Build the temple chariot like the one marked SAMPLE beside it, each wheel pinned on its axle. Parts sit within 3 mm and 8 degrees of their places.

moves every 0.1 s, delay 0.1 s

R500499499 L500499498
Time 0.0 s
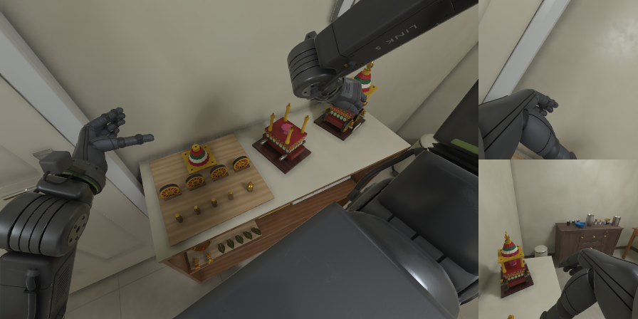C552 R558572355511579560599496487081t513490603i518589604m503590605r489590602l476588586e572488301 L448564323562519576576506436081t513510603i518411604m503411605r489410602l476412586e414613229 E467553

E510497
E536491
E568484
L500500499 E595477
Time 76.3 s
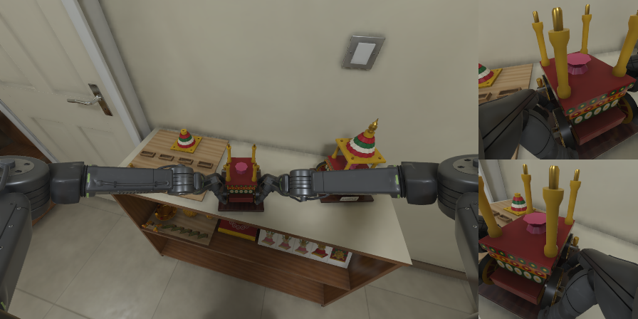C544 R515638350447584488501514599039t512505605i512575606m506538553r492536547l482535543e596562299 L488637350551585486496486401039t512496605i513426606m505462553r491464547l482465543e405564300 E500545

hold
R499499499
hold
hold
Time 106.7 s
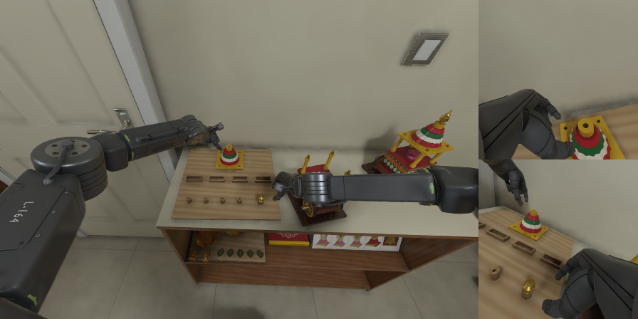C544 R529631346466594502506500600022t513516604i513563606m505537562r491534555l482533550e604559292 L480623398543590511524500403025t513487605i513434606m505464562r492466555l482467550e426563310 E500545

R484514501 L515509501
R482516501 L517510502
R483515501 L517510502500500501500
R484513500 L515509501
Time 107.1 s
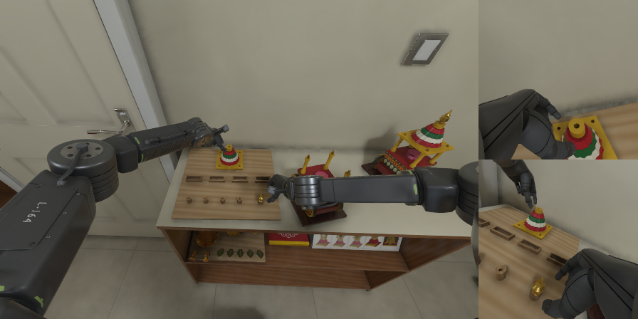C544 R523636347466594501505501600022t513516604i513563606m505537562r491534555l482533550e600563295 L485627399543590510524500403025t513487605i513434606m505464562r492466555l482467550e432565311 E500545

R486511500 L512507501
R488508499 L509506501500500500500
R492505499 L506504500
hold
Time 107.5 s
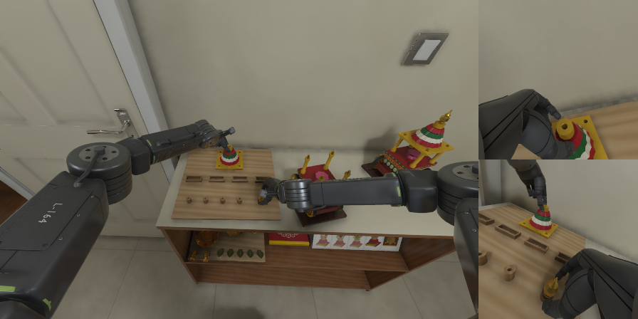C544 R519639347466594501505501600022t513516604i513563606m505537562r491534555l482533550e596566297 L488629400542590510524500403025t513487605i513434606m505464562r492466555l482467550e437567311 E500545

hold
hold
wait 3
L500498497
hold
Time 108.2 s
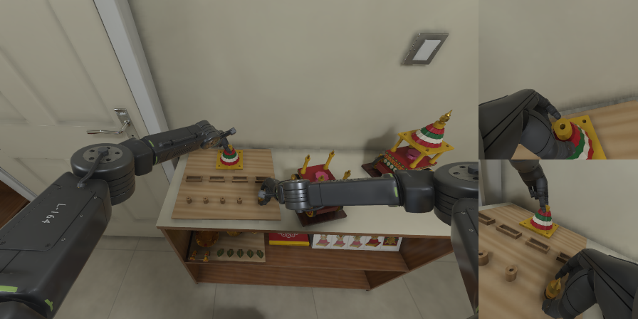C544 R519640347466594501505500600022t513516604i513563606m505537562r491534555l482533550e596566297 L489629400542590510524500403025t513487605i513434606m505464562r492466555l482467550e437568311 E500545

hold
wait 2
Rt500505500i500494500 Lt500494500i500506500
hold
Rt500505500i500494500 Lt500494500i500507500
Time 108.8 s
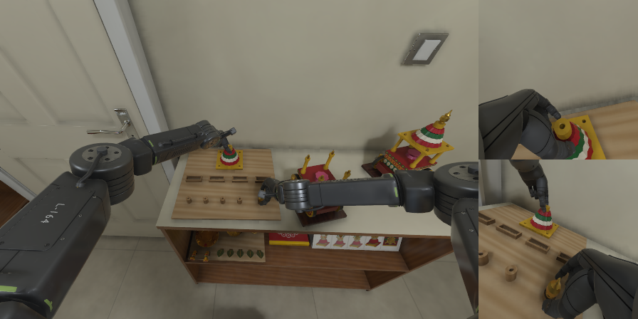C544 R519640347466594501505501600018t513518604i513560606m505537562r491534555l482533550e596566297 L489629400542590510524500403021t513484605i513437606m505464562r492466555l482467550e437567311 E500545

Rt500504500i500493500 Lt500495500i500508500
Rt499504500i500494500 Lt500496500i500508500
Rt500504500i501493500 Lt500496500i500503499
Rt500501500i500497499 Lt500499500i500505499
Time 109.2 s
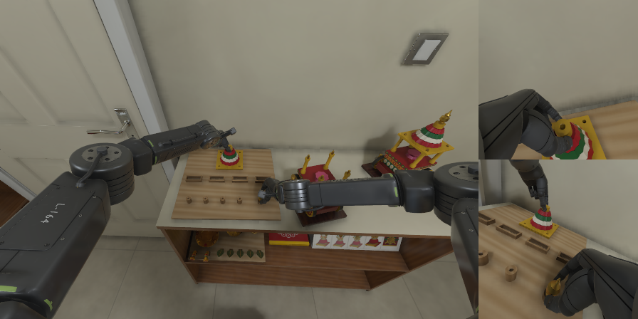C544 R519640347466594501505500600010t513522605i513553606m505537562r491534555l482533550e596566297 L489629400542590510524500403013t513479605i513444606m505464562r492466555l482467550e437567311 E500545

Rt501505499i501493498m500499499r500500499l500500499 Lt500494498i501510497m500500499r500500499
Rt501510497i502489496m500500497r500500497l500500498 Lt501490497i502514496m501500497r500500497l500500498
Rt501512497i502488496 Lt501487496i502515495l501500498
R499495499m500500497l501500498 L499495498i502514496m500500497r500500498l501500498
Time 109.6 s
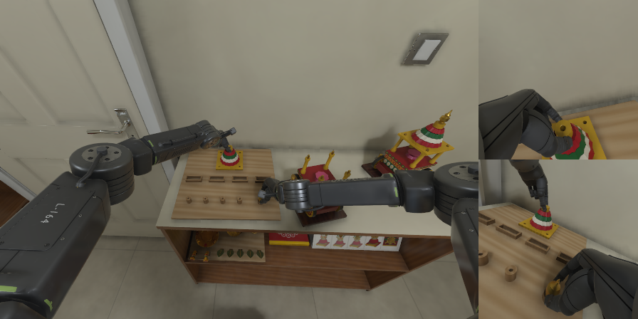C544 R519640347466594501506500600009t513523604i513552606m505537560r491534554l482533549e596566297 L489629400542590510524500403012t513479604i513445606m505463561r492466553l482467549e437567311 E500545

R499488499t501513497i502487496m500500497r500500498l501501498 L499488498m500500497r500500498l501500498
R500478499r500500498 L499481498t501487497r500500498l500500498e496488502
R500470499m500500497r500500498l500500498 L499476498m500500497r500500498l500500498
R501462497e507475499 L499469498
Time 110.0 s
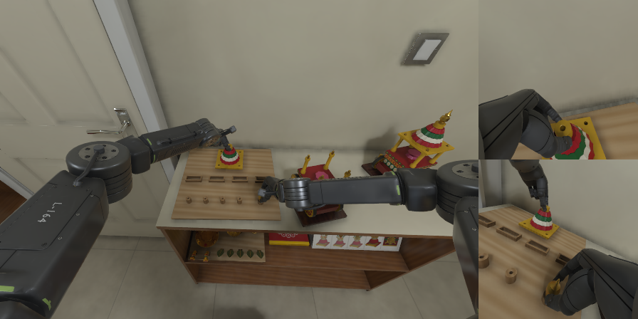C544 R519635347466594501506501600008t512523605i514552606m505537557r492534551l483533546e598563297 L489625400542590510524500403011t512478604i513447606m506463557r492466551l483467546e435564311 E500545

R501454496t502512496m500500498r500500498l500500498 L499462498m500500497r499500498l500500498
R503448491m500500498r500501498 L499455495
R506444484 L498451491
R508441477 L496453480m500499498r500499498l500499499e475471496
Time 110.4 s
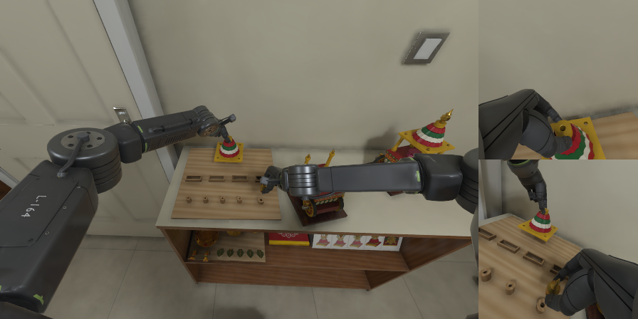C544 R520620346466594502506500600008t513523604i514552606m505537554r492534549l482533544e601553295 L489613399542590510524500403011t512478604i513447606m506463554r491466549l482467544e431556311 E500545

R510439472m500501499r500501498l500501499 L493458466
R512438469500500500500 L490465452
R512438467 L487471443e454477482
R512440468e519471472 L486475439e455479480
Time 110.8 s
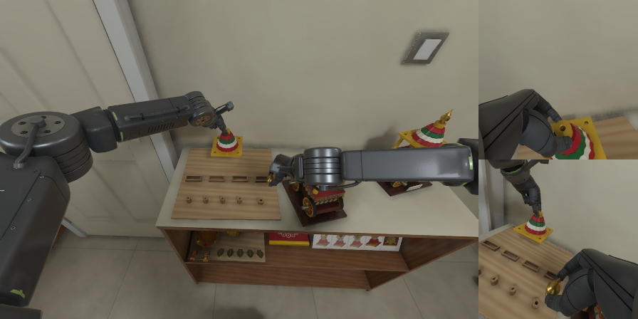C544 R523601338466594502506500600009t513523604i514551606m505538553r492535547l482534543e608543287 L486600389542590511525500403012t512478604i513447606m506462552r492465547l482466544e418548308 E500545

R511443469500500500500e516473473 L486477437e457482477
R510451473 L486478436e461485476
R508461479 L486478436e462487474
R505474486 L486478437e466488474
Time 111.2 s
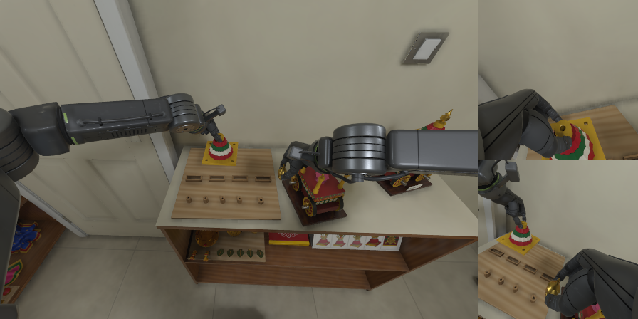C544 R527583329465594503506499600009t513523604i514551606m505538553r492535547l482534543e614535279 L482592369542590511525501403012t512478604i513447606m506462552r492465547l482466544e404542300 E500545

R502485492 L486478437499500500500e468489473
L486479437e471490473
L487478437e472490472
Rt503512497r500501500l500501499 L487479439e474491472
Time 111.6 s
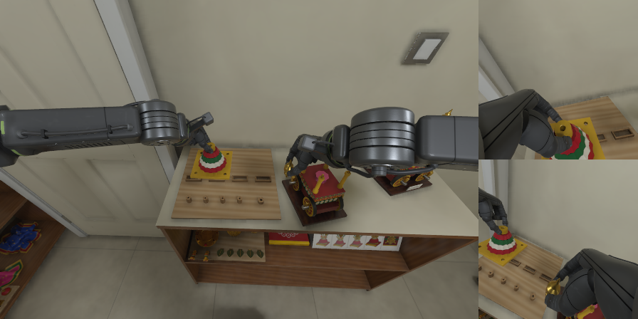C544 R528578326466594502506500600009t513523604i514551606m505538553r492535547l482534543e614534278 L478585349542590511525500403012t512478604i513447606m506462552r492465547l482466544e394538291 E500545

L488480442499500500500e478493474
L490483450e483494478
L492486461e486495482
L495491473e491496488
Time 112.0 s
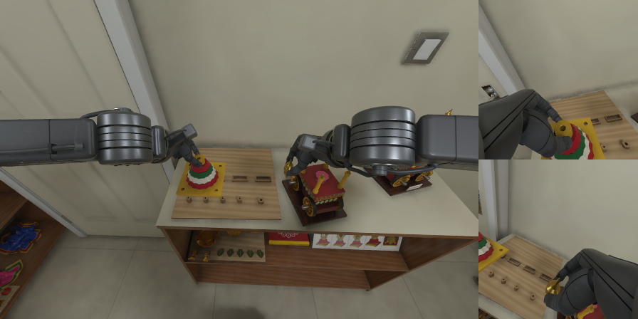C544 R528578326466594502506500600009t514523604i514551606m505538553r492536547l482535542e614534278 L474579332543590511525500403012t512478604i513447606m506462552r492465547l482466544e388536283 E500545

L497495485
hold
hold
hold
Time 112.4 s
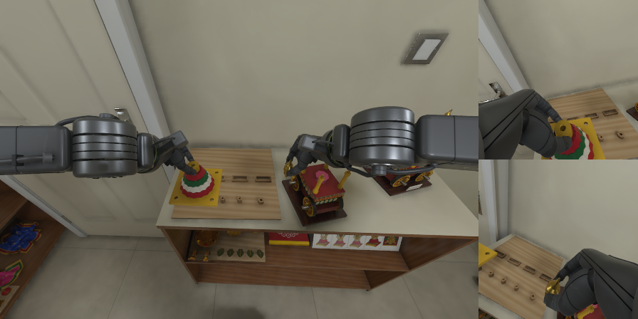C544 R528578326466594502506500600009t514523604i514551606m505538553r492536547l482535542e614534278 L473578327542590511525500403012t512478604i513447606m506462552r492465547l482466544e386536282 E500545

hold
hold
hold
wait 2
B500498501
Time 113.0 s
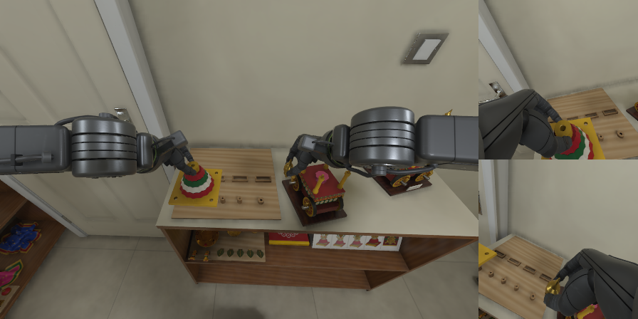C544 R528578326466594502506500600009t514523604i514551606m505538553r492536547l482535542e614534278 L473578327542590510525499403012t512478604i513447606m506462552r492465547l482466544e386536282 E500545

B499492503
L501499499t503487497i502512497r500499499l500499499 B498482506
B497472509
B496463511
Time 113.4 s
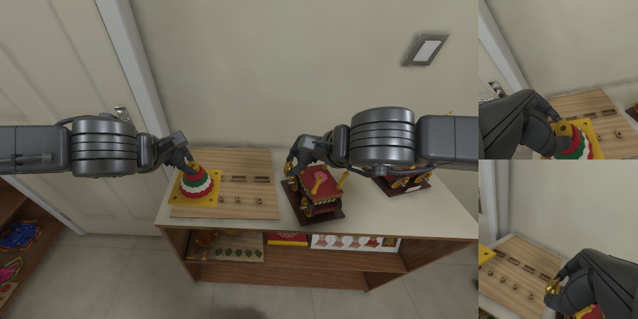C544 R529578326466594502506500600009t514523604i514551606m505538553r492536547l482535542e616534277 L474578327543590510525499403011t513478604i513446606m506462552r492465547l482465543e388536282 E500545

B494456514
B494449516
B494443518
B494439519
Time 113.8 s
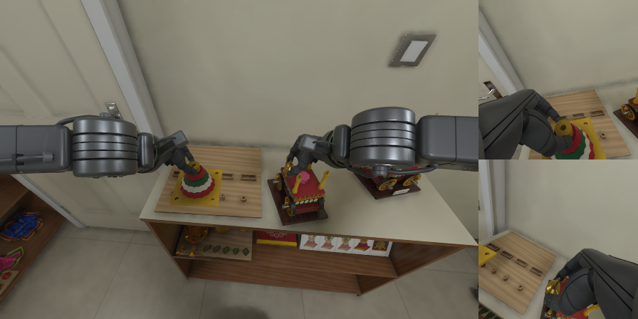C544 R528578326466594502506500600009t514523604i514551606m505538553r492536547l482535542e615534278 L473578327543590511525499403011t514478604i513446606m506462552r492464547l482465543e387536282 E500545

Rt500512497 B493436521
B493434521
B493433521
B493435521
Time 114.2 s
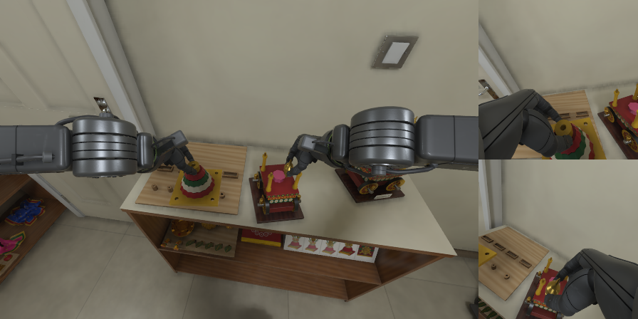C544 R528578326466594502506500600009t513523604i514551606m505538553r492536547l482535542e614534278 L473578327542590510525499403011t514478604i513446606m506462552r492464547l482465543e386536282 E500545

B493437520
B493441519
B494446517
B495453515
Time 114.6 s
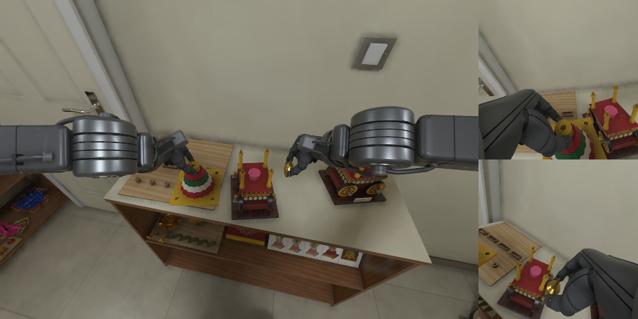C544 R528579326465594502506500600009t513523604i514551606m505538553r492536547l482535542e614534278 L473578327542590510525500403011t514478604i513446606m506462552r492464547l482465543e386536282 E500545

Lt501488497i502513496r500499500 B496460513
B496468511
B497477508
B498487504
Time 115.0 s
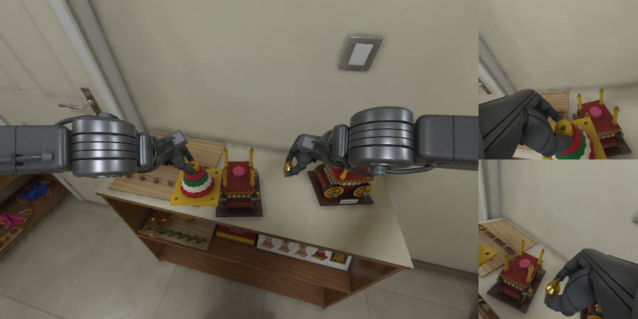C544 R528579326465594502506500600009t513523604i514551606m505538553r492536547l482535542e613534278 L472578327542590510525499403011t513478604i513446606m506462552r492464547l482465543e385536281 E500545

hold
hold
hold
hold
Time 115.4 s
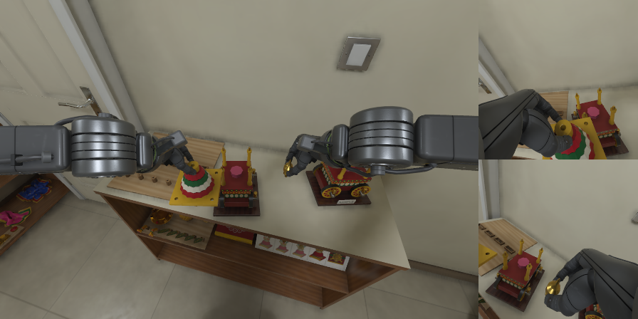C544 R528578326466594502506500600009t513523604i514551606m505538553r492536547l482535542e615534278 L473578327543590510525499403011t513478604i513446606m506462552r492464547l482465543e387536282 E500545

hold
R501498507500502500500t502513497 L508499506
R498497517500503500500 L514499516
R496496527500505500500 L522499528501499500500
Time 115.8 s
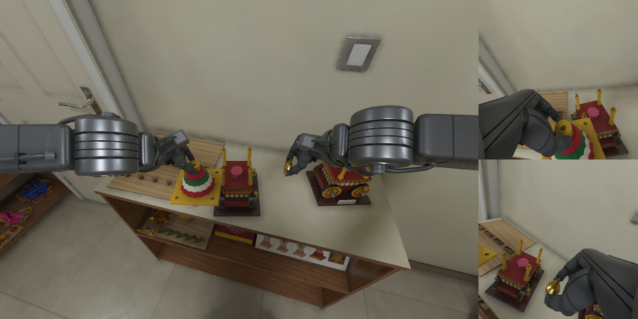C544 R528578329466594503507500600009t514523604i514551606m505538553r492536547l482535542e613533280 L474578329542590510525499403011t513478604i513446606m506462552r492464547l482465543e388535284 E500545

R496496532500505500500 L528499536
R497495533500506500500 L533499540502498500500
R497495532501506500500 L535498541e540495533
R496495532501506500500 L536498541502498500500e541495531
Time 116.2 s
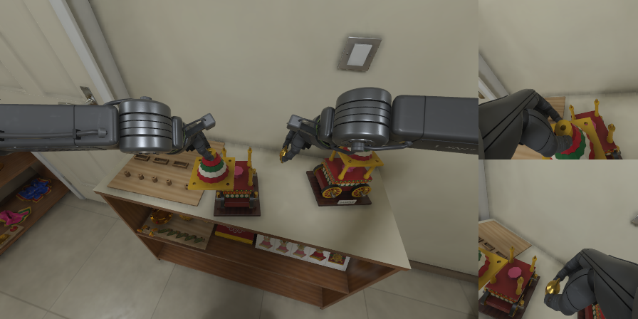C544 R527577339466594504513501599009t514523604i514551606m505538553r492536547l482535542e609532284 L484578342542590512527500404011t513478604i513446606m506462552r492464547l482465543e399534294 E500545

R496495532501506500500 L535498541e541497528
R496495529500505500500 L532500539502498500500e539500525
R497496525500505500500 L528502535e533503520
R498496516 L519506524e524505514
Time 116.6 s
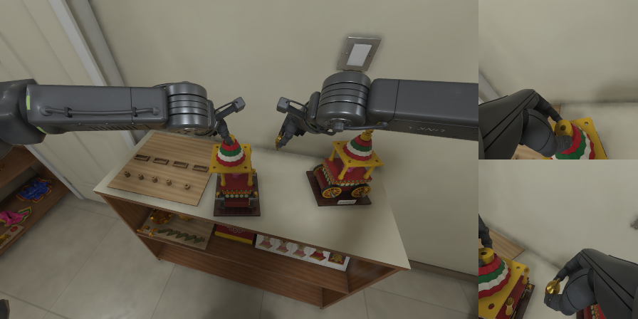C544 R526576349466594506519501598009t514523604i514551606m505538553r492536547l482535542e604531289 L495578355541590513528501404011t513478604i513446606m506462552r492464547l482465543e411533302 E500545

L511509512
R499498501 L504508504
R499498498501500500500
R499499498
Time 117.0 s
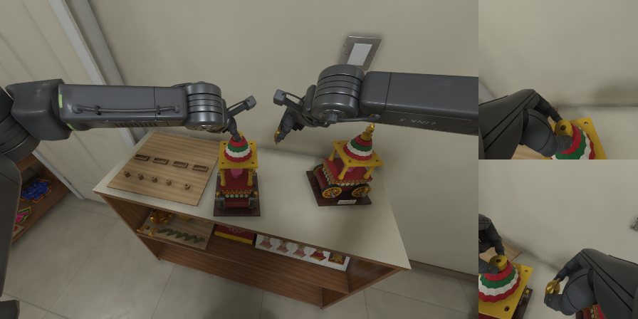C544 R525575351466594507521501598009t514523604i514551606m505538553r492536547l482535542e603531290 L498581358541590514529502404011t513478604i513446606m506462552r492464547l482465543e415535304 E500545

hold
hold
hold
hold
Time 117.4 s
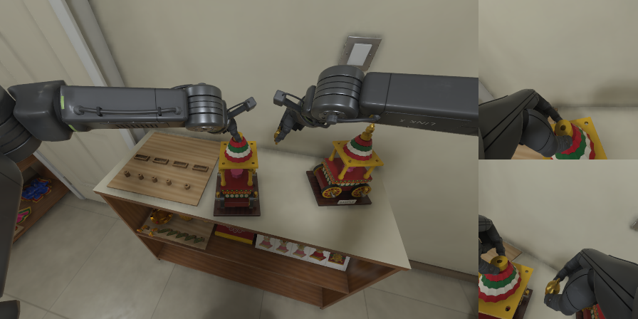C544 R525575351466594507521500598009t514523604i514551606m505538553r492536547l482535542e603531290 L498581358541590514529502404011t513478604i513446606m506462552r492464547l482465543e415535304 E500545

R499499499 L499498498
R498499499 L498498498
hold
hold
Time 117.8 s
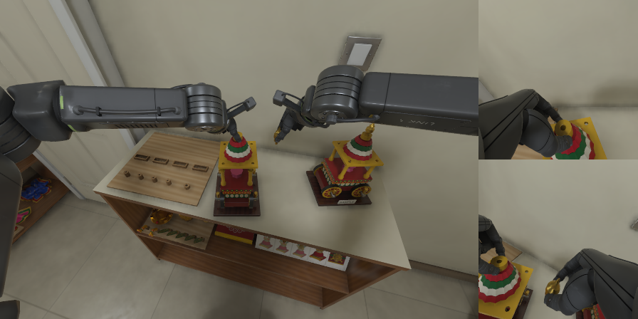C544 R525575351466594507521500598009t514523604i514551606m505538553r492536547l482535542e603531290 L498581358541590514529502404011t513478604i513446606m506462552r492464547l482465543e414535304 E500545

hold
Lt500488497
R500499498
hold
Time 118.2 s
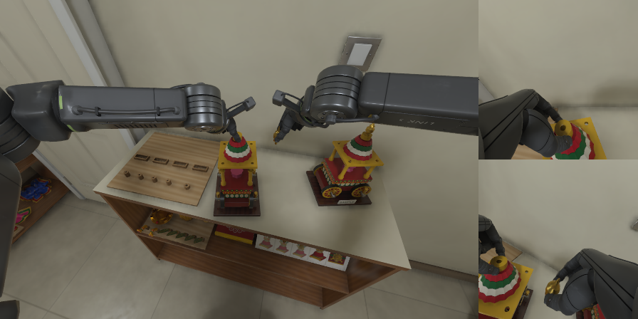C544 R525575351466594507521500598009t514523604i514551606m505538553r492536547l482535542e603531290 L498581358541590514529502404011t512478604i513446606m506462552r492464547l482465543e414535304 E500545

L498500498
L497500498501500501500
L497501498
L498501498
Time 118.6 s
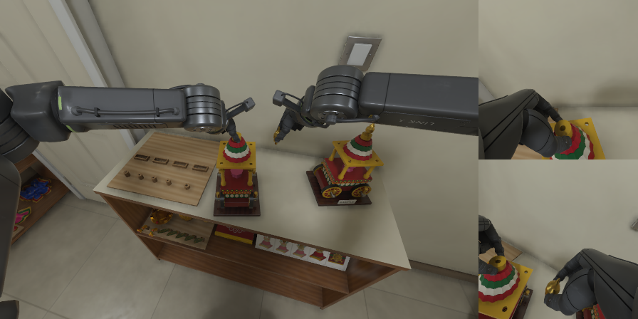C544 R525575351466594507521500598009t514523604i514551606m505538553r492536547l482535542e603531290 L497581358541590515529503404011t512478604i513446606m506462552r492464547l482465543e414535304 E500545

L499502498
L500502498
L500502498t503488497
L500503498
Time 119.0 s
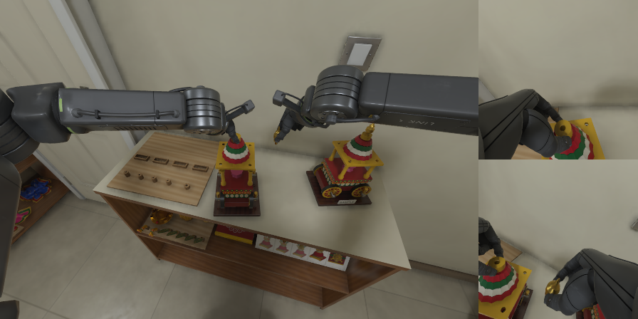C544 R525575351466594507521500598009t514523604i514551606m505538553r492536547l482535542e603531290 L497582358541590515529503404011t512478604i513446606m506462552r492464547l482465543e414535304 E500545

L500503499
L500503499
L499502499
hold
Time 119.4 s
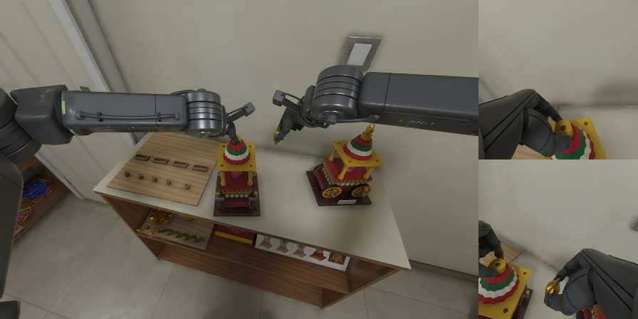C544 R525575351466594507521500598009t514523604i514551606m505538553r492536547l482535542e603531290 L497583358540590515529503404011t513478604i513446606m506462552r492464547l482465543e414536304 E500545

hold
hold
L500501498
L500503498
L500505498500499500500
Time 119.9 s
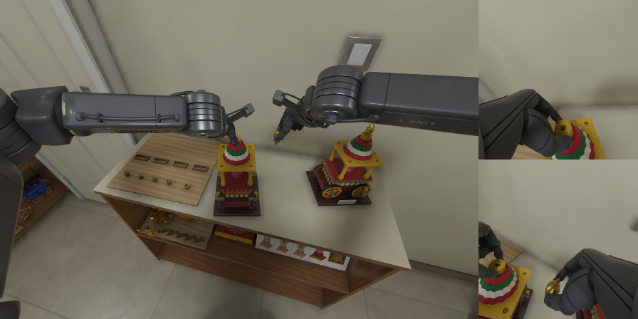C544 R525575351466594507521500598009t514523604i514551606m505538553r492536547l482535542e603531290 L497584358541590515529503404011t513478604i513446606m506462552r492464547l482465543e414537305 E500545

L500505499
L499504499
hold
hold
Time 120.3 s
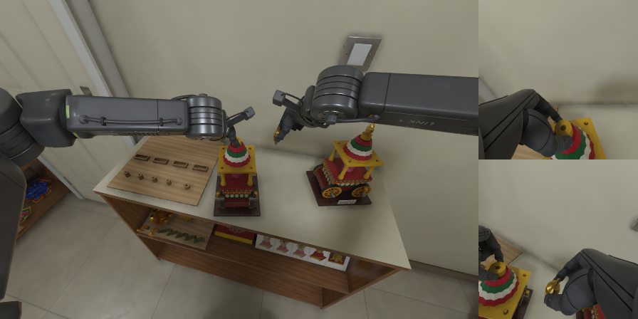C544 R525575351466594507521500598009t514523604i514551606m505538553r492536547l482535542e603531290 L497586358540590515529503404011t513478604i513446606m506462552r492464547l482465543e414537305 E500545

hold
Lt500494498i501507498
L500500498500499500500t499500500i500501500
L500500498500498500500t500501500i500499500
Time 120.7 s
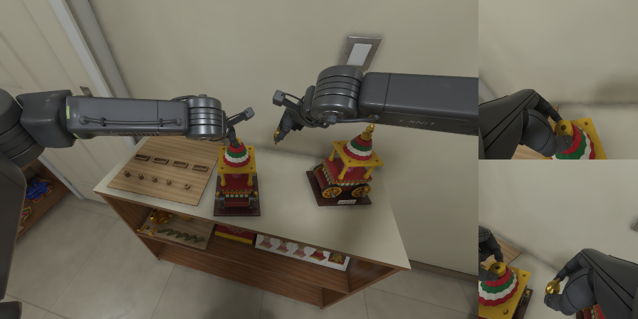C544 R525575351466594507521500598009t514523604i514551606m505538553r492536547l482535542e603531290 L497586358540590515530503405012t513479604i513446606m506462552r492464547l482465543e414538305 E500545

Lt500501500i500498500
L500500499500498500500t500502500i500498500
L498498499500498500500t500503500i500498500
L492494497t500508500i500491499m500501504r500501503l500501503
